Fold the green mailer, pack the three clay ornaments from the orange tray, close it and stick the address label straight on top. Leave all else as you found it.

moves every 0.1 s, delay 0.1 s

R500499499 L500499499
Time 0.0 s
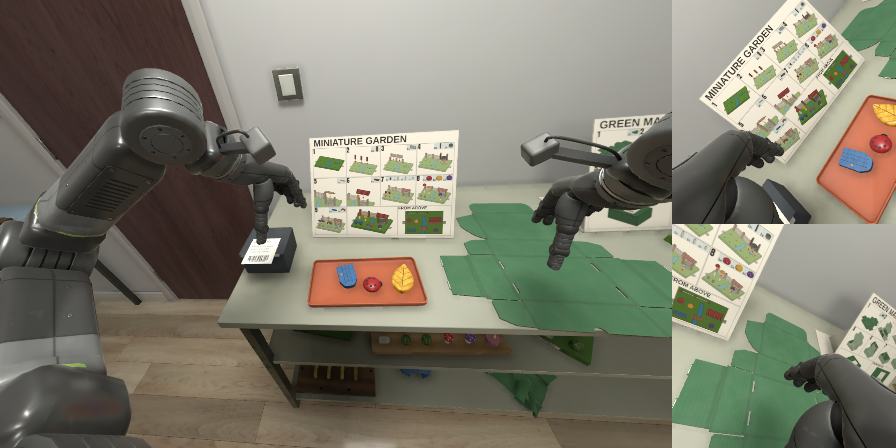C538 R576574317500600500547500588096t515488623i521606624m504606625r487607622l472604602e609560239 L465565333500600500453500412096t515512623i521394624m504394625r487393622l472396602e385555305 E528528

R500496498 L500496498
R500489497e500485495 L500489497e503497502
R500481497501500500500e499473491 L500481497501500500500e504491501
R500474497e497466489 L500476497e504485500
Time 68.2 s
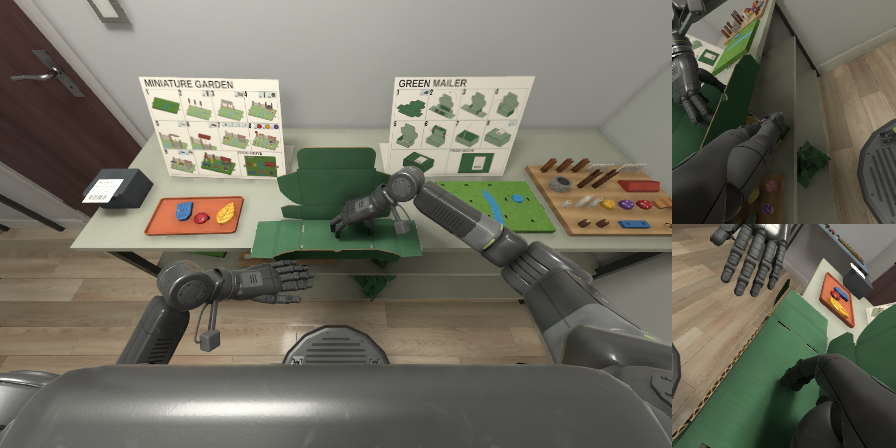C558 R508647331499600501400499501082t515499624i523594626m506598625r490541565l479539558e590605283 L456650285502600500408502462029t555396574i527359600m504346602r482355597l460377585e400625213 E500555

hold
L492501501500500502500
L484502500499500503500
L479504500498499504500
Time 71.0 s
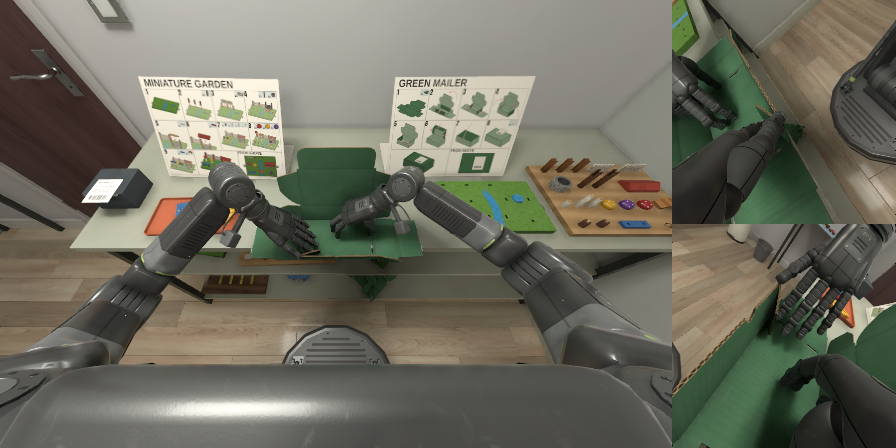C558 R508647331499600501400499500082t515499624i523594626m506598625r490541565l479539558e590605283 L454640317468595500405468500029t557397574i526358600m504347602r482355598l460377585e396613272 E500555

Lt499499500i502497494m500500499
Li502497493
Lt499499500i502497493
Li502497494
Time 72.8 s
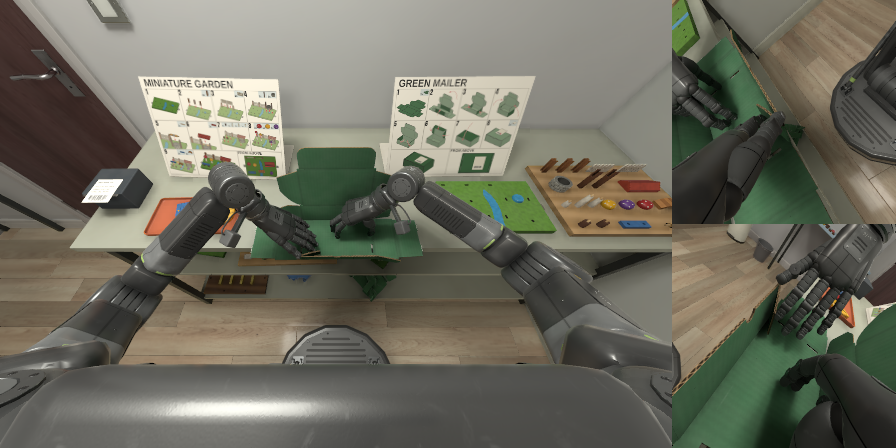C558 R508647331499600501400499500082t515499624i523594626m506598625r490541565l479539558e590605283 L454640317468595500405468500030t556396574i527356596m504347602r482355598l460377585e395613272 E500555

L476498513500499495500
L469498504500497493500t500501500
L467501491500496491500t501500500
L468504482501495490500t501500500i499499499
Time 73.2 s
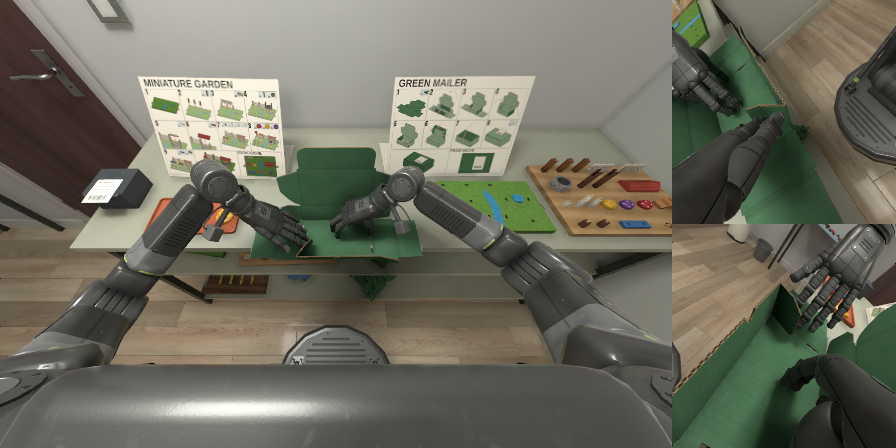C558 R508647331499600501400499500082t515499624i524594626m506598624r490541565l479539558e590605283 L445639319476597499403476497029t555396574i527357598m504347602r482355598l460377585e386610263 E500555

L469506482501494491500
L467504496500495493500
L465501515500497494500t501500500
L473505534501497492500
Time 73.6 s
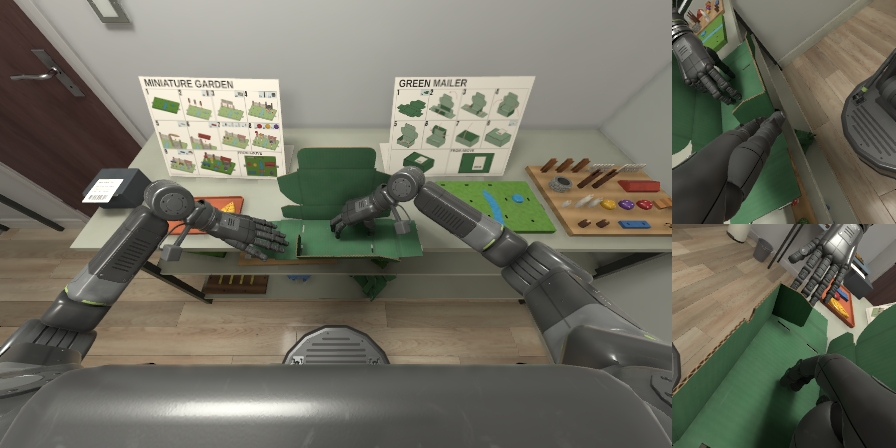C558 R508647331499600501400499501082t514499624i523594626m506598625r490541565l479539558e590605283 L431641315488599499401488490030t556396574i527356597m504347602r482355598l460377585e377606251 E500555

L483511546502495490500
L490514550502495489500t499500500
L491513549502495489500t498499500
L491513549502495489500
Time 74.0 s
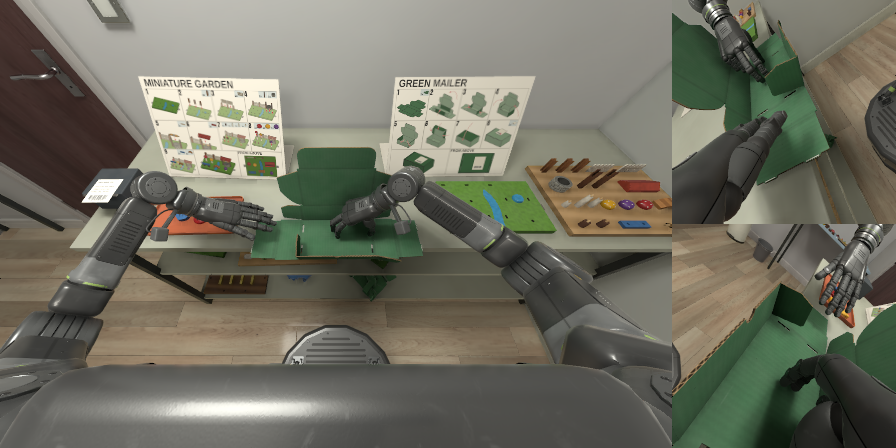C558 R508647331499600501400499500082t515499624i523594626m506598625r490541565l479539558e590605283 L424645333504600501401504484030t558397574i526356597m504347602r482355598l460377585e383609260 E500555

L493514549502495490500t499500500
L505515541502496491500
L520515529502497493500t499500500
L533513513
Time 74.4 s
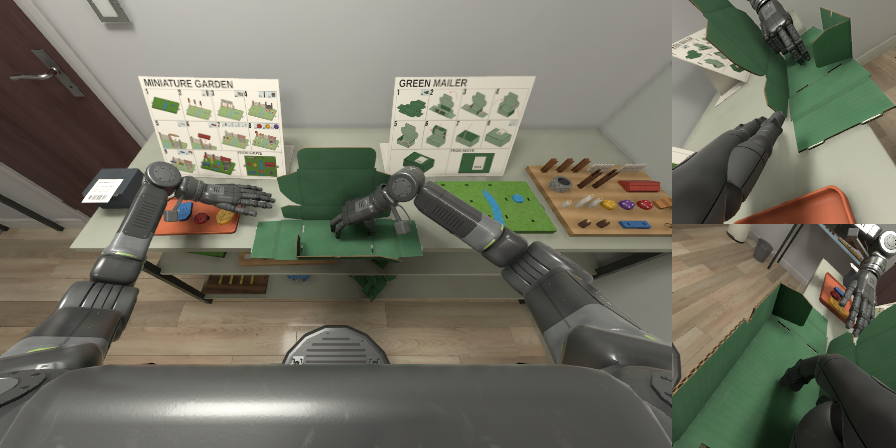C558 R508647331499600501400499500082t515499624i524594626m506598625r490541565l479539558e590605283 L425651351519598504405519477030t556396574i526356597m504347602r482355598l460377585e393611273 E500555

L536509501501499500500
L524504497
L509501497
L500498491500502501500t501500500
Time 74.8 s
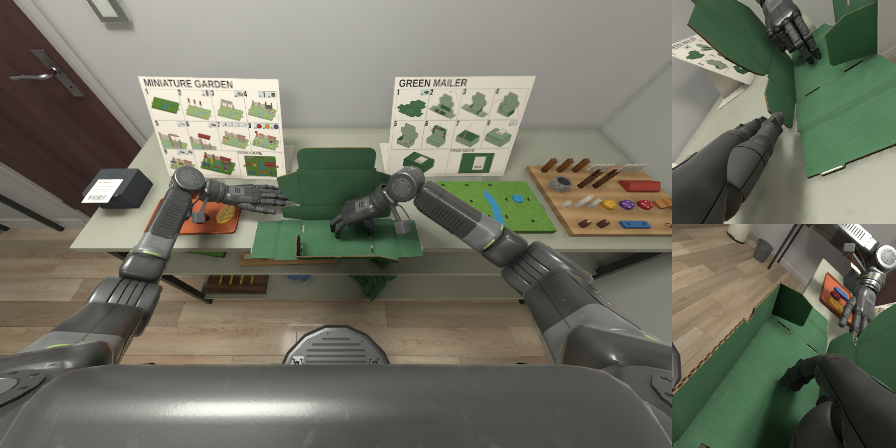C558 R508647331499600501400499500082t515499624i523594626m506598625r490541565l479539558e590605283 L436655352520598505405521476030t555396574i526356597m504347602r482355598l460377585e396614272 E500555

L497496482499504503500
L498494477499505505500
L499493476498504506500i501499499
L503491475497502510500
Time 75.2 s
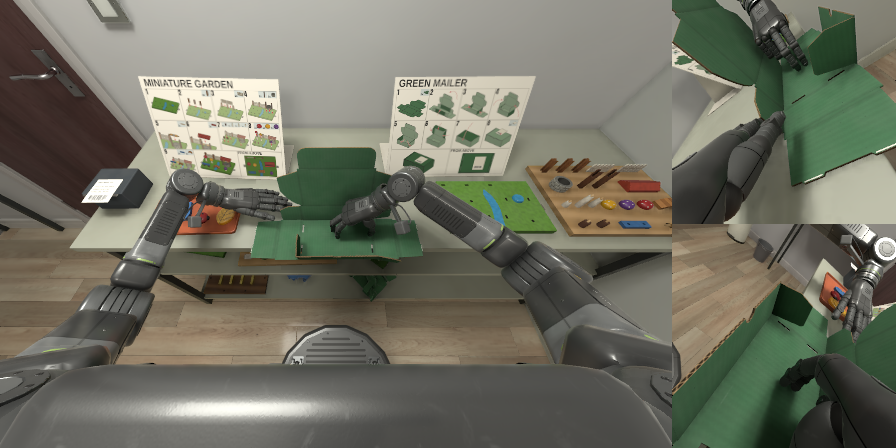C558 R508647331499600501400499500082t515499624i524594626m506598625r490541565l479539558e590605283 L435653345515599504403515481030t556396574i526356597m504347602r482355598l460377585e392614266 E500555

L506488476497500514500
L511485477496496516500i502501501
L515484478496494515500i502500500
L519483479497495512500i503500499
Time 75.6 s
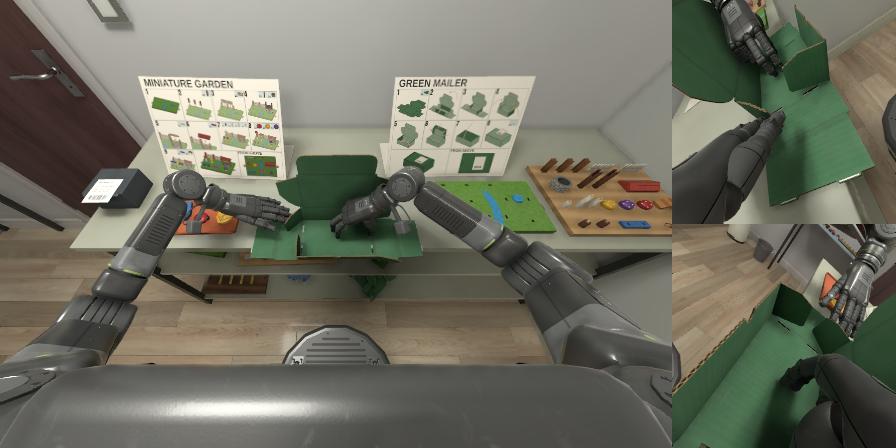C558 R508647331499600501400499500082t515499624i524594626m506598625r490541565l479539558e590605283 L437647334495600499403495478030t556396574i525356597m504347602r482355598l460377585e387612263 E500555

L522483481497496509500i503500499e505502504
L526486487497496507500
L530490492498495505500i500500499m501500500
L530495497498495504500i499500500m502499499
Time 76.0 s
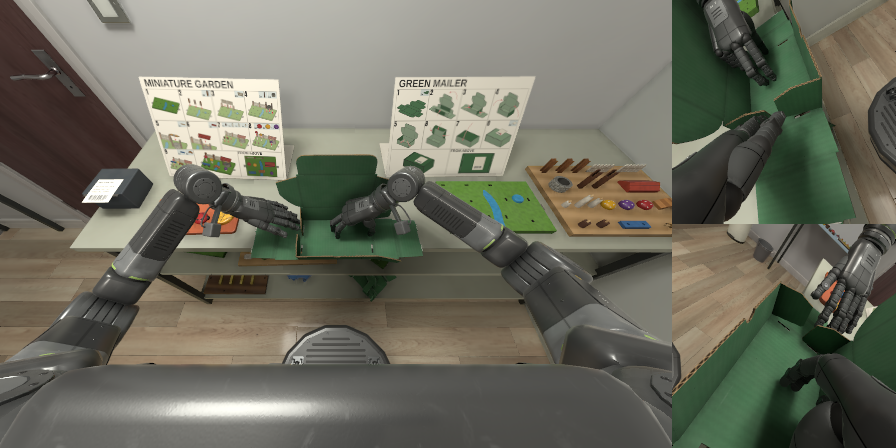C558 R508647331499600501400499500082t515499624i524594626m506598625r490541565l479539558e590605283 L446641327482598495406481471029t556396574i528357596m503348603r482355598l460377585e391613266 E500555

L530500500498496503500m502498498
L529505504499498503500m500499499
L525508505r500499497
L515506504
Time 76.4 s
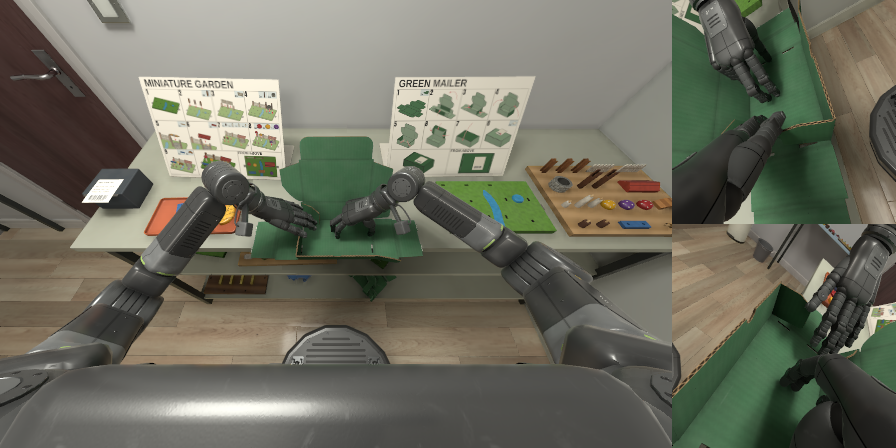C558 R508647331499600501400499500082t515499624i523594626m506598625r490541565l479539558e590605283 L458642326477597492409476467029t556396574i527357596m505347602r482356599l460377585e399616272 E500555

Lr500500499
Lr500499498
Lr500498498
hold
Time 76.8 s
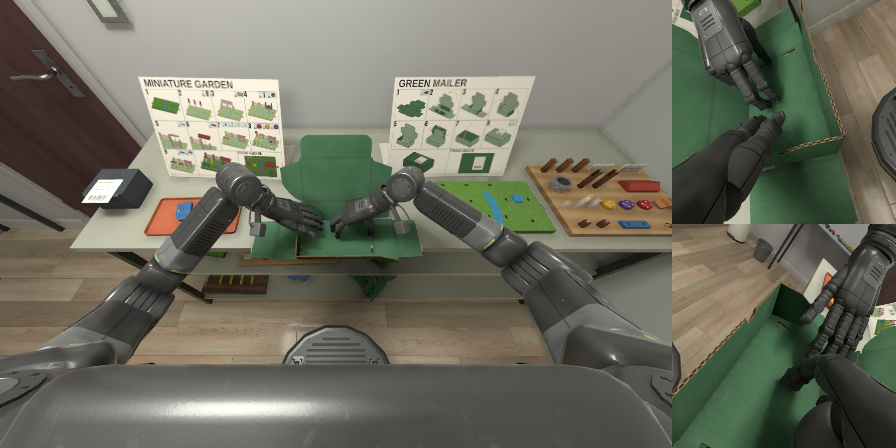C558 R508647331499600501400499500082t515499624i523594626m506598625r490541565l479539558e590605283 L460643327477597492409476467029t556396574i527357596m504347602r483356597l460377585e400616272 E500555

Lr500498498
Lr499499500
Lr499500501
Lr499501502
Lr499500500
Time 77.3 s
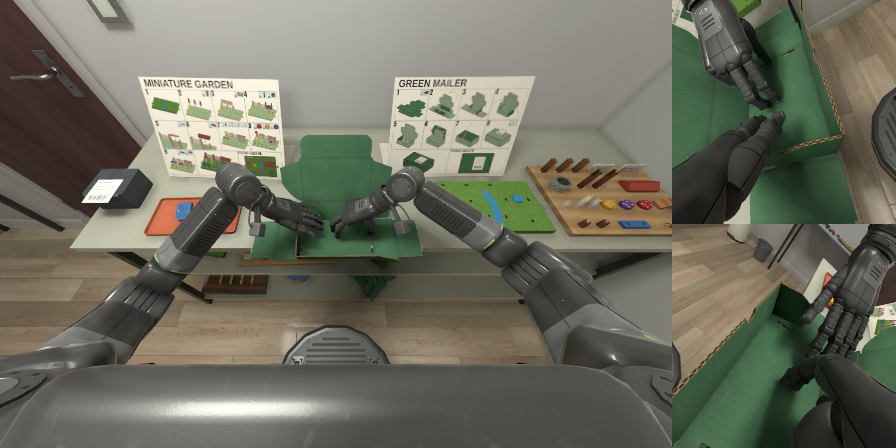C558 R508647331499600501400499500082t515499624i523594626m506598624r490541565l479539558e590605283 L460643327477597492409476467029t556396574i527357596m504347602r483354596l460377585e400616272 E500555

Lr499500500
Lr499501500
hold
Lr499501500
hold
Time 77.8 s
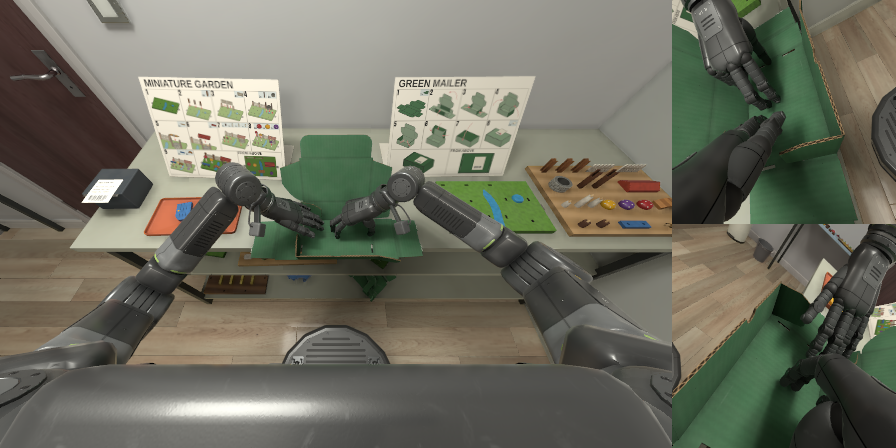C558 R508647331499600501400499500082t515499624i523594626m506598624r490541565l479539558e590605283 L460643327477597492409476467029t556396574i527357596m504347602r482357600l460377585e400616272 E500555

Lr500497496
Lr500497496
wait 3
Ll500500499
hold
Lr500497497
Lr500497496
Ll500500501
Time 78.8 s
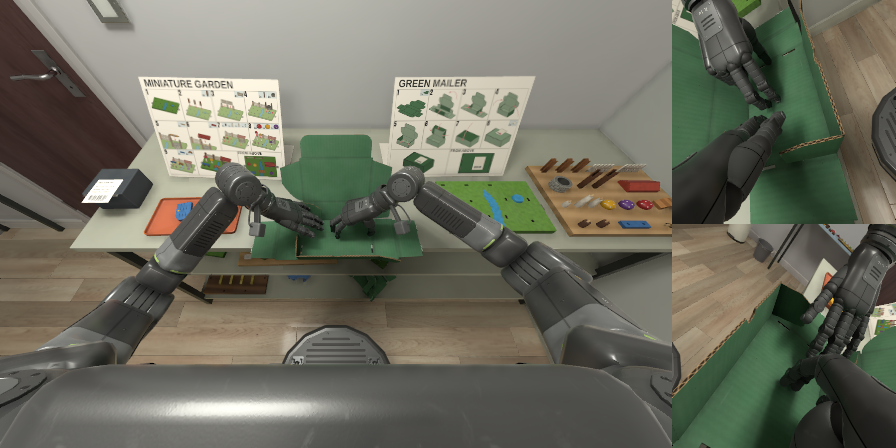C558 R508647331499600501400499500082t515499624i523594626m506598624r490541565l479539558e590605283 L460643327477597492409476467029t556396574i527357596m504347602r483357600l460377585e400616272 E500555

Lr499498497
Lr499498497
hold
L494496501r499499498
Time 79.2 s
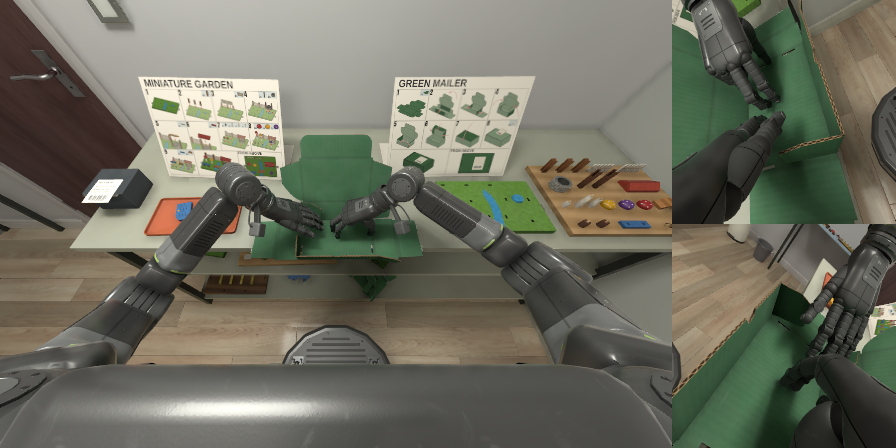C558 R508647331499600501400499500082t515499624i523594626m506598624r490541565l479539558e590605283 L460643327477597492409476467029t556396574i527357596m504347602r483355596l460377585e400616272 E500555

L482490502500500499500
L472486504500501498500
L469487507501503497500
L469490512501504496500r499500500
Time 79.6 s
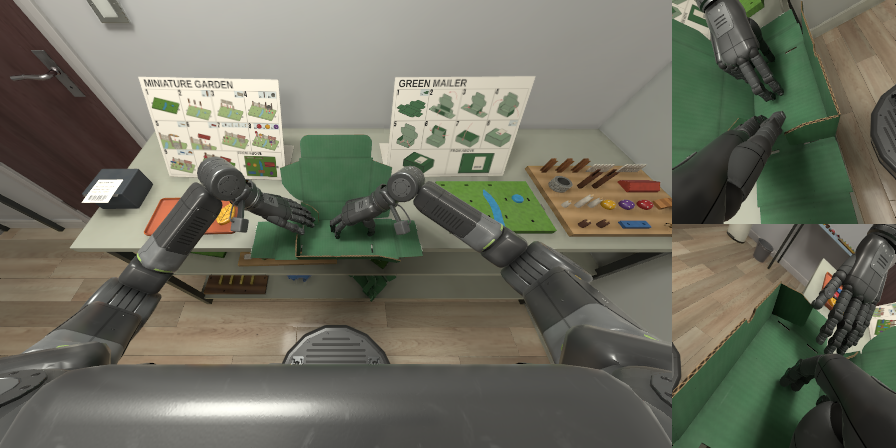C558 R508647331499600501400499500082t515499624i523594626m506598625r490541565l479539558e590605283 L451638328480598494407479469029t556396574i527357596m504347602r482354595l460377586e393612270 E500555

L471495517501506495500r500501501
L472500521501505495500r500501502
L472503523502503495500
L471502518501501496500
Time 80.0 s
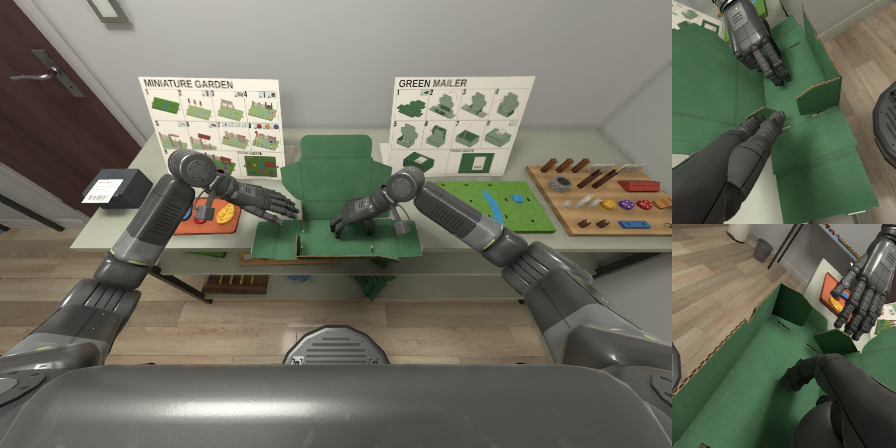C558 R508647331499600501400499500082t515499624i523594626m506598624r490541565l479539558e590605283 L439637336487599497404487475029t556396574i527357596m504347602r482355597l460377586e389609270 E500555

L470498510
L478496503
L489497501
hold
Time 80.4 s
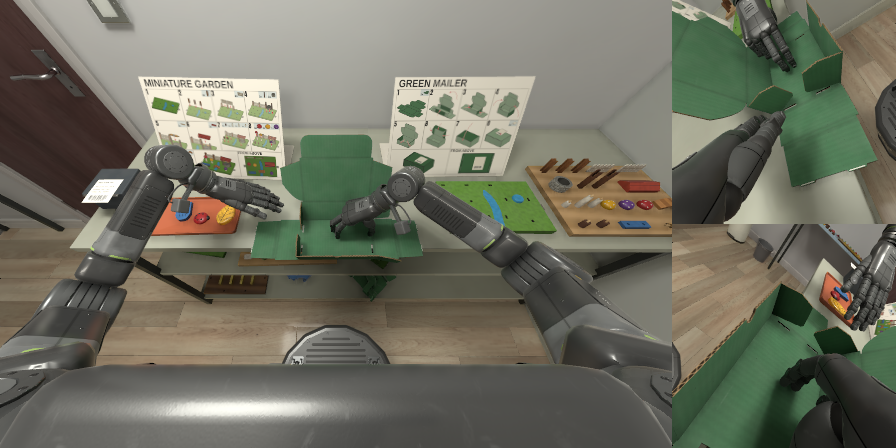C558 R508647331499600501400499500082t515499624i524594626m506598625r490541565l479539558e590605283 L430636338489599497404489475029t556396574i527357596m504347602r482355597l460377586e385606269 E500555

hold
hold
L502509511501503495500
L503518522502506489500
L504524528502508486500
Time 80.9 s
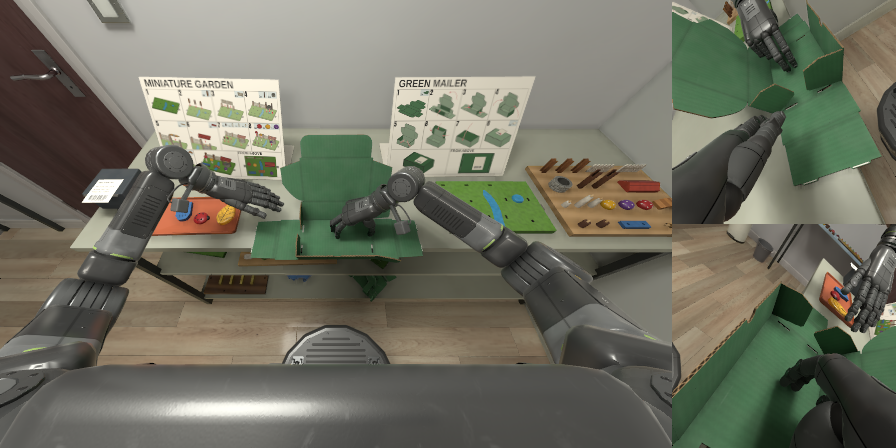C558 R508647331499600501400499500082t515499624i523594626m506598625r490541565l479539558e590605283 L430640343496600498402496479029t556396574i527357596m504347602r482355597l460377586e388608271 E500555

L504526530502509486500
L504527531503509486500
L506525529503508486500
L516521523502507488500
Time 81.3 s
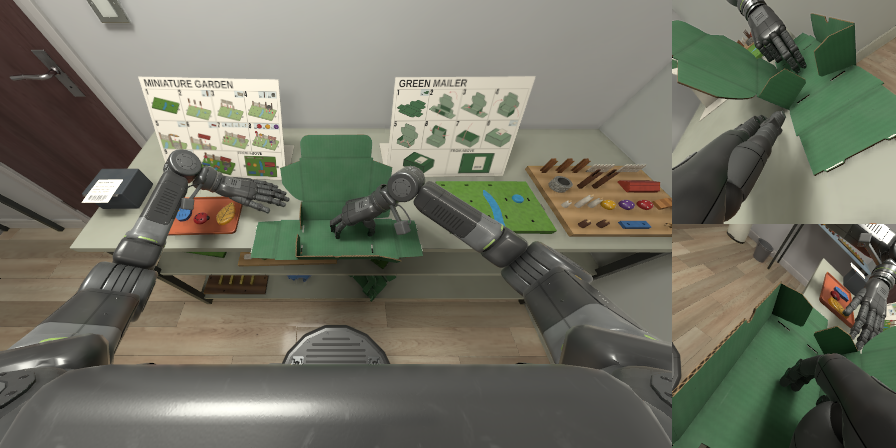C558 R508647331499600501400499500082t515499624i524594626m506598625r490541565l479539558e590605283 L433651355518598500402518492029t556396574i527357596m504347602r482355597l460377586e398608281 E500555

L526516515502505492500
L534509505501503496500
L536502497
L530498490
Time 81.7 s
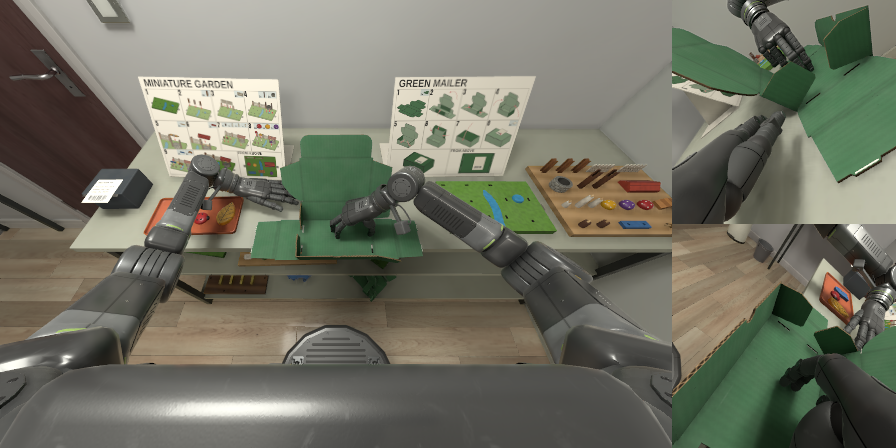C558 R508647331499600501400499500082t515499624i524594626m506598624r490541565l479539558e590605283 L447655357526597500403526497029t556396574i527357596m504347602r482355597l460377586e407610285 E500555

L520496486
L510494482
L503493481i500500501
L500495488
